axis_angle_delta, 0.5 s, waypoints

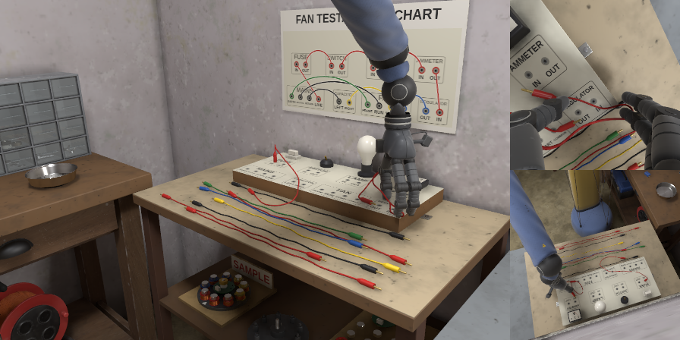R 903 -559 66, -4 -4 -100, -74 -67 6, 89, tips 0 -56 176, 15 55 178, -15 56 178. Base. Camera -93 -909 496, 75 58 -32, 60 -80 -4

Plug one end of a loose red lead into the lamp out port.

position: -0.4 -0.3 -0.8; rotation: -0.67 0.73 -0.15 1.3; gripper: 10.0; thumb: 0.0 -0.9 0.1; index: 0.0 0.5 0.0; middle: 0.0 0.4 0.0
base: 0.0 0.0 0.0
